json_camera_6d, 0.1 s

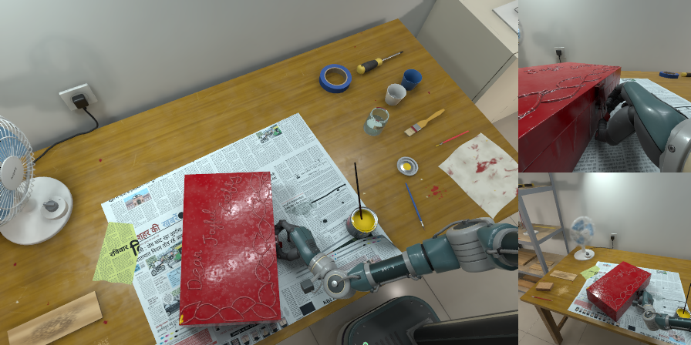R 45 191 1050, -71 7 70, -9 -100 1, 23, tips 17 25 106, 18 68 107, 3 58 126, -10 40 66, -21 39 60. Camera 1054, 2 -43 -90
{"arm": {"position": [0.045, 0.191, 1.050], "rotation": [-0.696, 0.054, -0.716, -0.090, -0.996, 0.013], "gripper": 0.023, "thumb": [0.017, 0.025, 0.106], "index": [0.018, 0.068, 0.107], "middle": [0.003, 0.058, 0.126], "ring": [-0.010, 0.040, 0.066], "little": [-0.021, 0.039, 0.060]}}

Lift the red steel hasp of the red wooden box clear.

{"arm": {"position": [0.042, 0.190, 1.050], "rotation": [-0.745, -0.037, -0.666, 0.033, -0.999, 0.019], "gripper": 0.025, "thumb": [0.017, 0.025, 0.106], "index": [0.017, 0.068, 0.107], "middle": [0.003, 0.065, 0.128], "ring": [-0.010, 0.040, 0.066], "little": [-0.021, 0.039, 0.060]}}
